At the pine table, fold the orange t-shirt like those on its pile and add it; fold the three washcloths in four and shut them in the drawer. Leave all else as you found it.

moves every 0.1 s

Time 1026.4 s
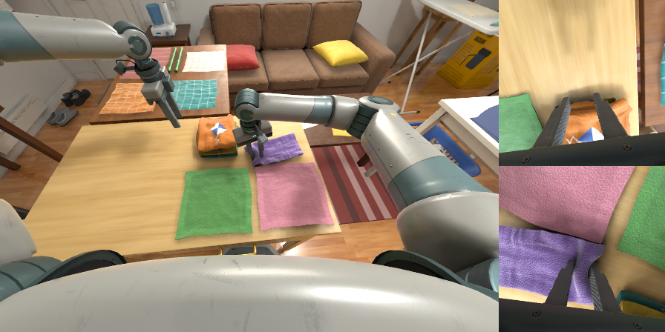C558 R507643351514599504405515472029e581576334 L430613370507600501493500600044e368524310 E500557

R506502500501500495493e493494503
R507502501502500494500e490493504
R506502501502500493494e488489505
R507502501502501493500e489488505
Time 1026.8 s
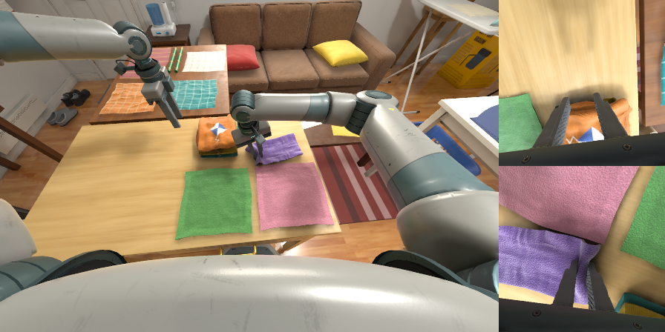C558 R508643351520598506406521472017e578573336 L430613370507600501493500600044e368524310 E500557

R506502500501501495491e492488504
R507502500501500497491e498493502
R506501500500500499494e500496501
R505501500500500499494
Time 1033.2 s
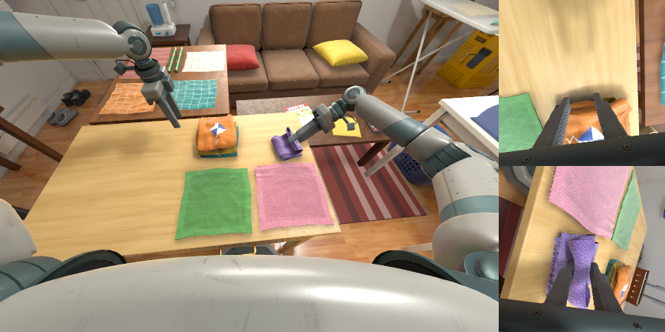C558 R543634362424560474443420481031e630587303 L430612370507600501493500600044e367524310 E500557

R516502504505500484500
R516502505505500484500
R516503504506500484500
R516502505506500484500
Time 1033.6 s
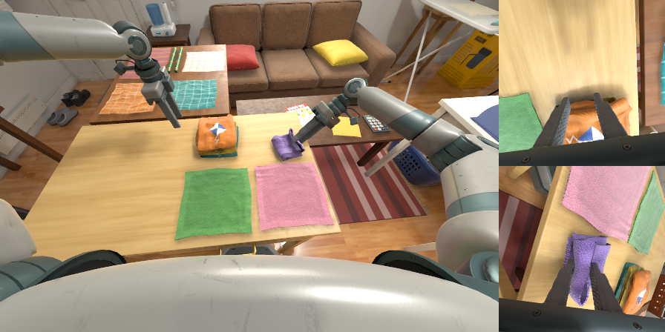C558 R548635364436574478430433477031e631582304 L430612370507600501493500600044e367524310 E500557

R516503504506500484500e501483507
R516502505505500484500
R516502505505500484500
R516502505505500484500
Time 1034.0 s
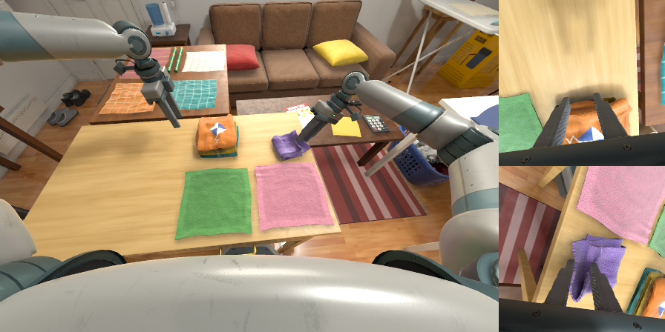C558 R554636366454587484417451473031e632576306 L430612370507600501493500600044e367524310 E500557

R516502504506500484500
R515502504506500484500
R515501504506500484500
R512496504505500485500
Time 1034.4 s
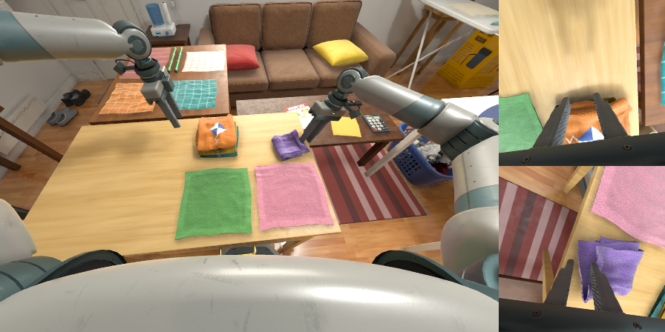C558 R559637368471595490410469470031e632572308 L430612370507600501493500600044e367524310 E500557

R509489502505500486500
R507482502505500486500
R506478501505500485500
R505478501505500485500
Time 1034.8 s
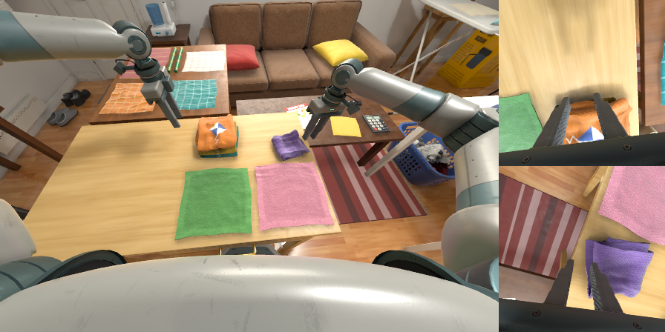C558 R562633369488599496406487469031e630567311 L430612370507600501493500600044e367524310 E500557

R505481501504500487500
R504486501503500491500
R502492500
hold
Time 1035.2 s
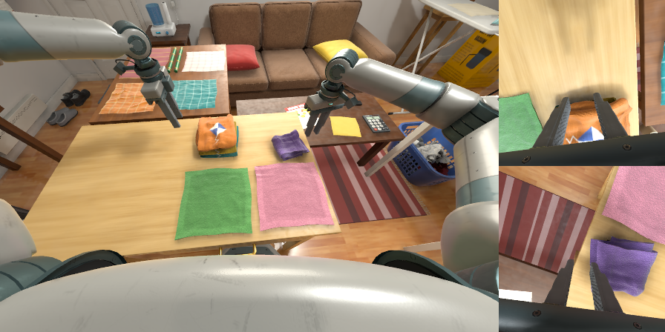C558 R564628369500600500405500469031e628563313 L430612370507600501493500600044e367524310 E500557

hold
hold
R500497499e499496501 L500497499
R500492499e499490501 L500491499e503493503
R500483499e499483501 L500483499e503485503
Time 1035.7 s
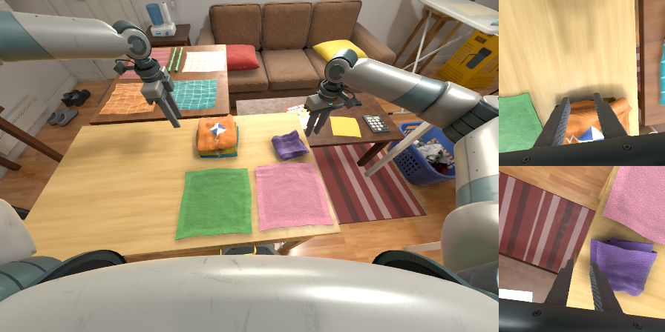C558 R564628369500600500405500469031e628563313 L430612370507600501493500600044e367524310 E500557

R500474499e499477501 L500474499e503478502
R500468499e499474502 L500469499e502475502
R500470499e498474502 L500470499e502475502
R500472499e498475501 L500471499e502475503
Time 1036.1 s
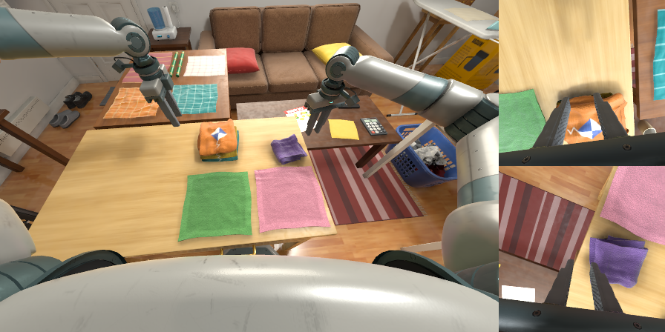C558 R564626369500600500405500469031e628562314 L430611370507600501493500600044e367523310 E500557

R500473499e498474501 L500472499e503474503
R500472499e498474501 L500472499e503474503
R500472499e498474501 L500473499e503474503
R500474499e498474501 L500474499e503475503
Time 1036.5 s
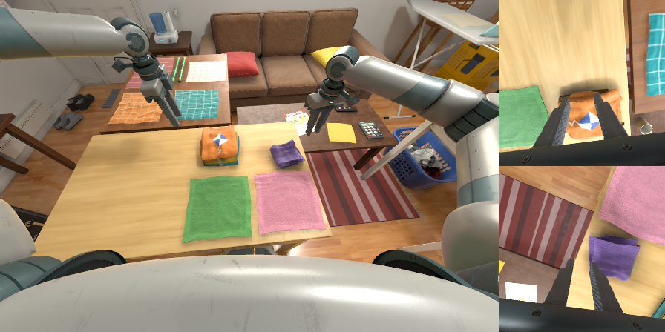C558 R564626369500600500405500469031e628561313 L430611370507600501493500600044e367522310 E500557

R500478499e498477501 L500478499e503477504
R500486499e498484501 L500486499e503485504
hold
L500498498
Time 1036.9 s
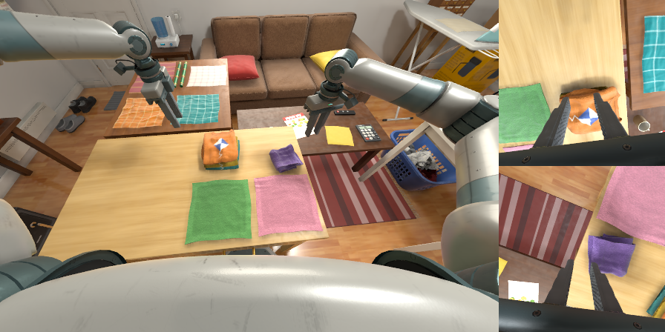C558 R564628369500600500405500469031e628563314 L430613370507600501493500600044e367524310 E500557

hold
hold
hold
B498500500
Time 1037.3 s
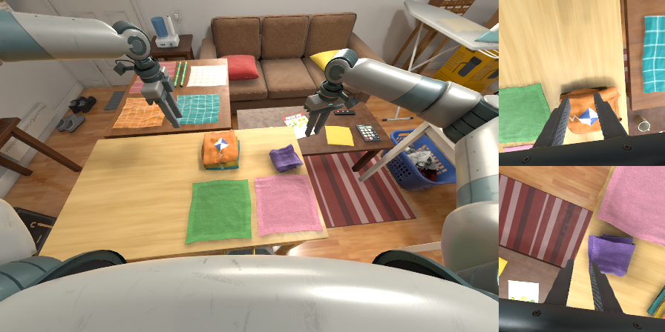C558 R564628369500600500405500469031e628563313 L430612370507600501493500600044e367523310 E500557

B491499501
B480497504
B467494506
B455492508
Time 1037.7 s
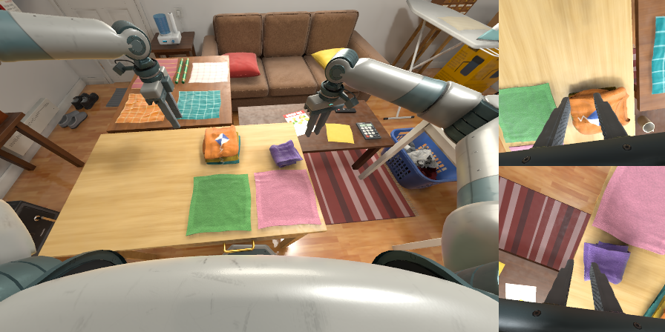C558 R564628368500600499405500469031e628562313 L430613369507600500493500600044e367523311 E500557

B446491509
B441490511
B438490511
B439490511
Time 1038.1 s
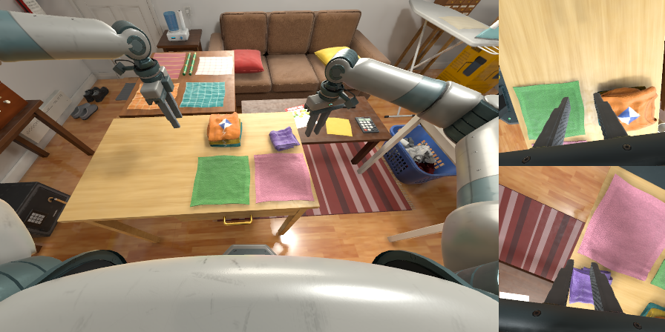C558 R564628369500600500405500469031e628563313 L430612370507600501493500600044e367523310 E500557

B443490510
B449491510
L501500501 B457493508
B467495506
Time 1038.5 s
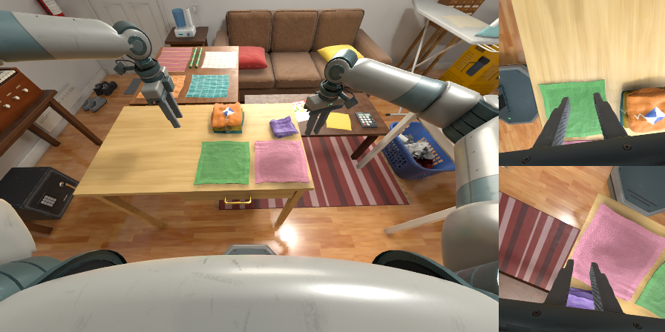C557 R564628370500600500405500469031e627563316 L430612371507600501493499600044e367524313 E500557

B480497504
hold
hold
hold
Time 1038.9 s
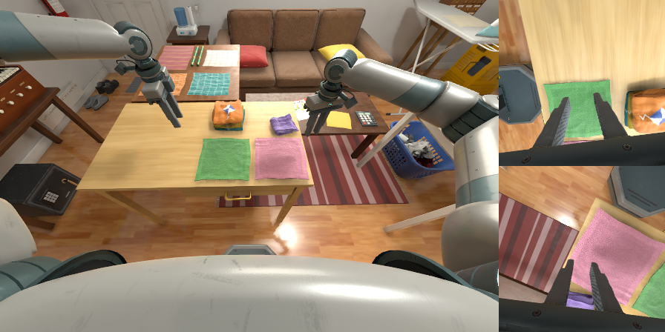C558 R564628370500600500405500469031e627563313 L430613371507600501493500600044e368524310 E500557

hold
hold
hold
hold
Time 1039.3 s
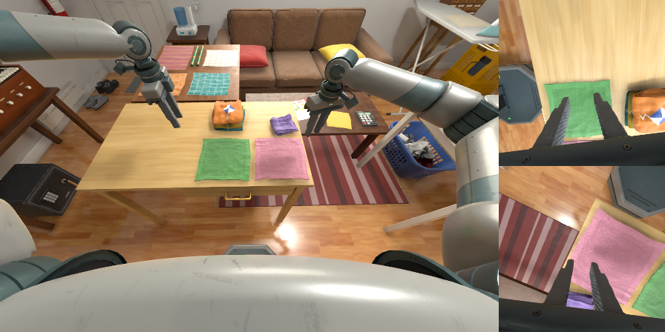C557 R564628369500600500405500469031e628563314 L430612370507600501493500600044e367523310 E500557

hold
hold
hold
hold
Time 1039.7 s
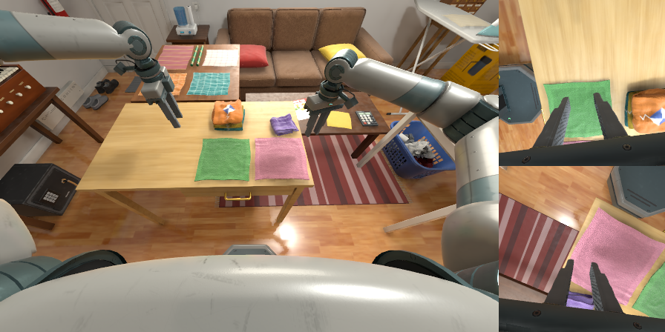C558 R564628369500600500405500469031e628563313 L430612370507600501493500600044e367523310 E500557

R498499499500499500500 L501499499
R488501502500494500500 L504504503
R475503506500489501503 L507510508500501500500
R463505509501485501500 L510515512
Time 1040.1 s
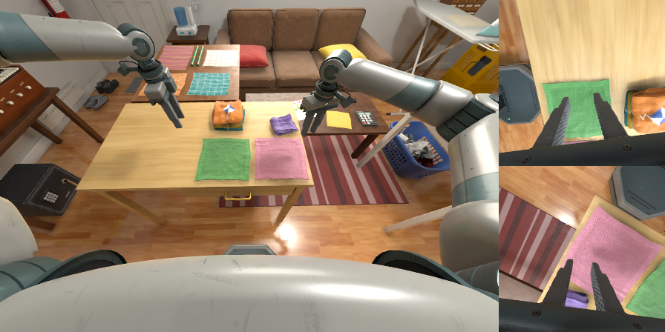C558 R559629371500600500408499461034e625563316 L431615372507600500493500600044e368524312 E500557

R457506511501483501500 L512518514
R452508511501482501500 L513520514500501500500
R450509512501482501503 L513522513
R447511512501483501500 L513523514501501500500
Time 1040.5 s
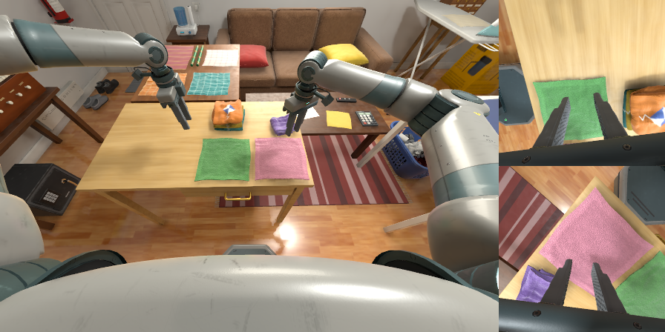C558 R545631374499600500416499445037e614566323 L435621376507600500494501600044e374528317 E500557

R446512513501483501500e454506523 L513525514501501500500e520514517
R446513513501483501500e452505522 L513526514501501500500
R447514514501483501503 L512527513500502500500
R448516513501483501500 L512528512
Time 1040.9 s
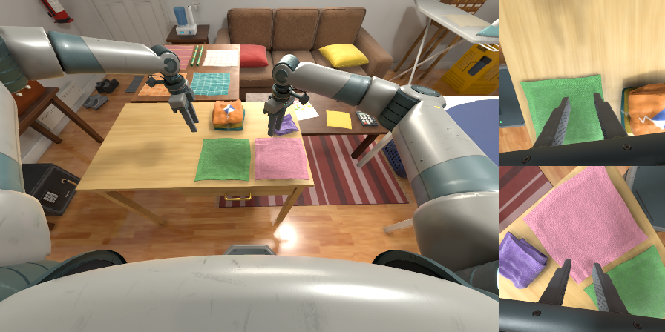C558 R524637380498600500431499427040e598567331 L440631382507600500496500600044e380533322 E500557

R450518512501483501500 L511528511
R453518511502483502500 L510529510501501500500
R457519511502482502503 L509528509
R461519510502482502500 L508528507501501500500
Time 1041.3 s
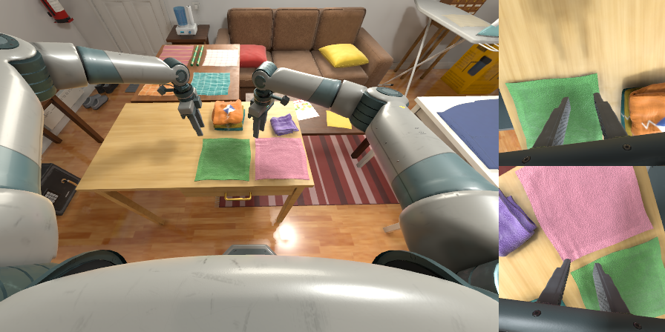C558 R510643384496600501446498416043e582571335 L443640385507600500497500600044e385540326 E500557

R465520509501483501500 L507527506e516518510
R469520508501483501500 L506527506501501500500
R473521506501483501500 L505526504
R478521505502483501500 L504525503500502500500
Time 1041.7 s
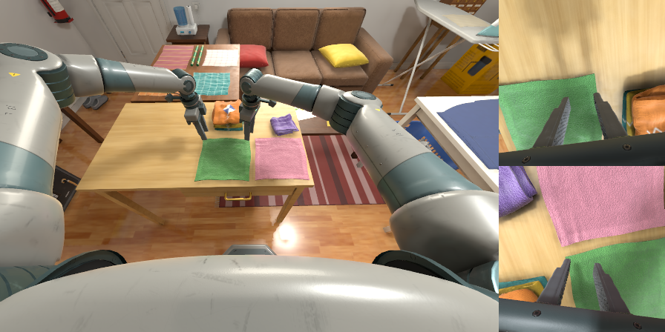C558 R497651387495600500467498406043e570575336 L445651388507600500499500600044e390546329 E500557

R482520504502483501500 L504524502
R486519504501483502500 L503522502
R489519502501483502500 L503521501501501501500
R492518501501483501500 L502518501
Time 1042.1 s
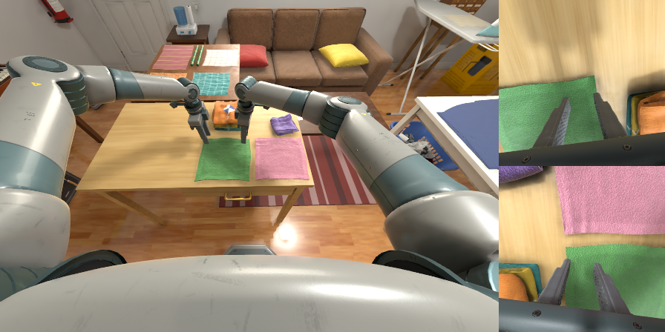C558 R492658388493600500487499401043e563578336 L446659389507600500500500600044e393552330 E500557

R494517501501483501500e485506499 L502517500
R497516500501488501500 L501515500
R498515500 L501514499500500500500
R499513499 L501512499e507509502
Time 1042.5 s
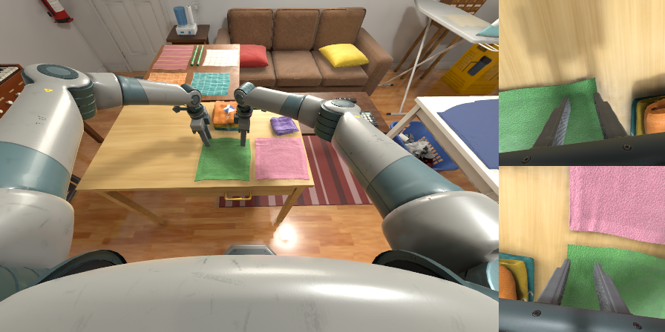C558 R491663389493600500499500400043e560580335 L446664389507600500501500600044e394556330 E500557

R500512499 L501510499
R500511499 L501508499
R501509499 L501507499
R501505499
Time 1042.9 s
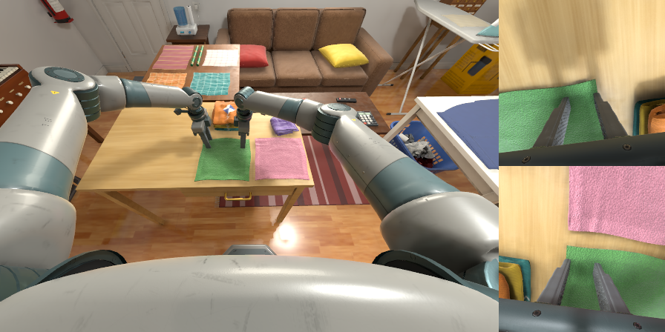C558 R490668389493600500500500400043e558583335 L446668389507600500500500600044e395557331 E500557

hold
L501502498
R501502498500500500496 L501502498500500500494
L501502497
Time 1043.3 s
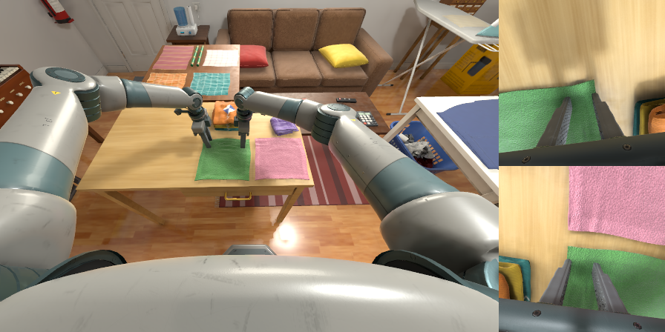C558 R490668389493600500500500400039e558583335 L446668389507600500500500600038e396558331 E500557

R501502497500500500494 L500502496500500500495
R501502496
R501502495500500500495 L500502495500500500495
R501502495
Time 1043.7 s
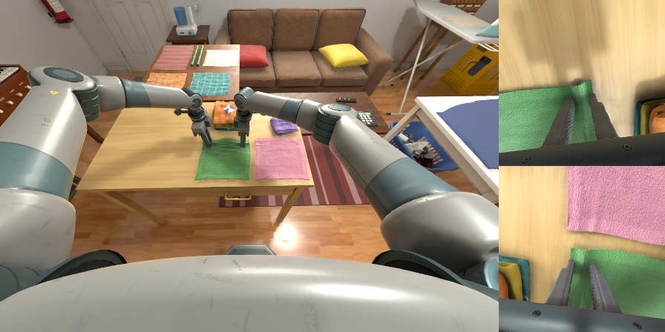C558 R490668389493600501500501400028e559583335 L446668389507600500501500600028e395557331 E500557

R501502495499500500495 L500502495500500500495
R501502495 L500502495
R501502495499500500495 L500502495500500500495
R501502494 L500502495
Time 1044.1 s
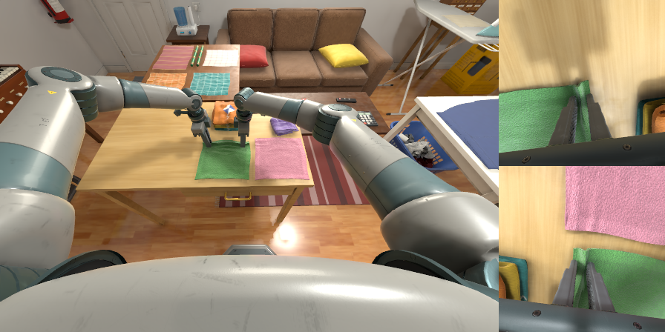C558 R490668388493600500500500400018e559583335 L446668388507600501501499600018e394557331 E500557

R501502495500501500495 L500502495499500500495
R501502494 L500502494
R501502494500500500494 L500502494499500500493
R501502494500500500494 L500502494500500500493
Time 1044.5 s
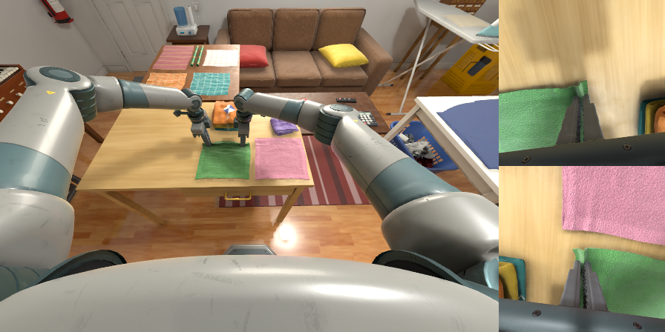C558 R490668387493600501500500400006e560583334 L446668387507600500501500600006e394557331 E500557

R501502494 L500502494
hold
hold
R501502497499500500500 L501502497499500500490
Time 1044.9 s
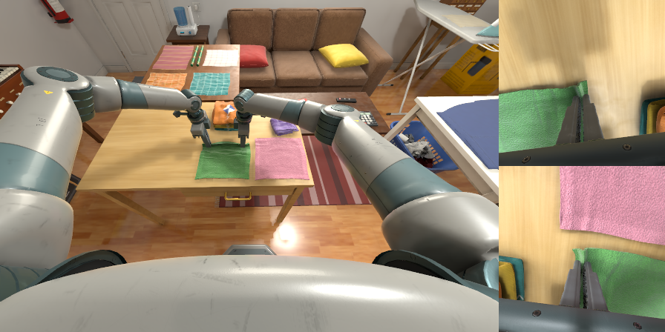C558 R490668386493600501499501400006e561583334 L446668386507600501501499600004e393557330 E500557

hold
hold
hold
R501498497502500500500 L501499497502500500500
R501495495504500500500 L500495495504500500500
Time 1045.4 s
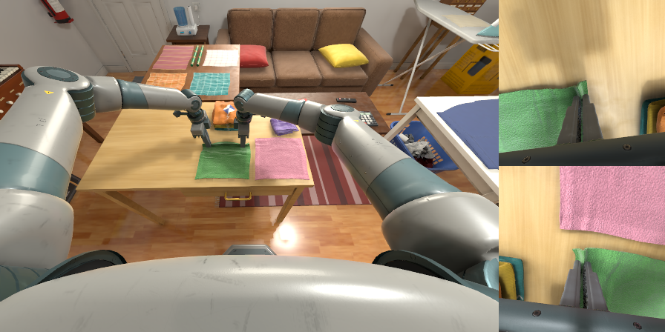C558 R490668386493600500499500400006e561583334 L446668386507600500501500600004e393557330 E500557

R501491494505500500500 L500491494506500500500
R501487493506500500500 L500487493507499500500e490486496
R501484493507500500500 L500484493507499500500
R501484491508500500500 L501484491507500500500
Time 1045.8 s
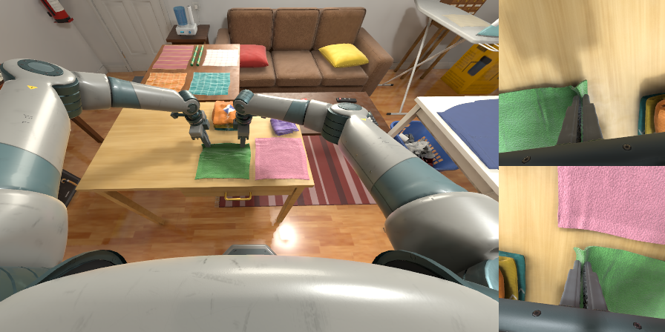C558 R490665384493600507500507400006e566582334 L446665384507600507500493600004e389552328 E500557

R501484490508501500500 L501483490508500500500
R501484488508501501500e514492501 L501484488509500500500
R501484486509501501500 L501484486509500500500e483493490
R501484484509500500500 L501484484509500500500e479500488
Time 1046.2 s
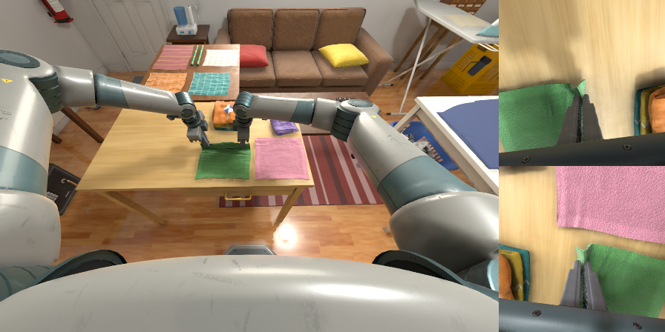C558 R490659380493598518498518402006e572579335 L446659380507598518500482598004e383547325 E500557

R500486483509500500500 L500485482510500500500e478504487
R500486482510500500500 L500486481510499500500
R500488480510500500500 L500488479510499500500
R501489478510500500500 L501489478510500500500
